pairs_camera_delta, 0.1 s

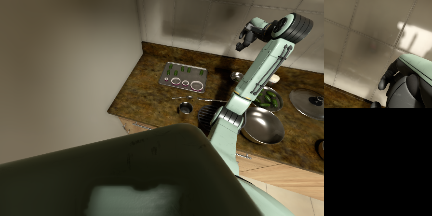R 381 -326 626, -15 13 98, 36 -91 18, 16, tips 23 32 129, 23 80 131, 8 52 89, -13 48 80. Base. Head 76 58. Camera 1526, 0 -53 -85

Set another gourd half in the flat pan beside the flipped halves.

position x=+0 y=+0 z=-1 rotation rx=+0.1 ry=+0.0 rz=+0.0 grip=-1 thumb thumb_x=+0 thumb_y=+0 thumb_z=+0 index index_x=+0 index_y=+0 index_z=+0 middle middle_x=+0 middle_y=+0 middle_z=+0 ring ring_x=+0 ring_y=+0 ring_z=+0 | base forward=+12 left=+1 turn_left=+5.6
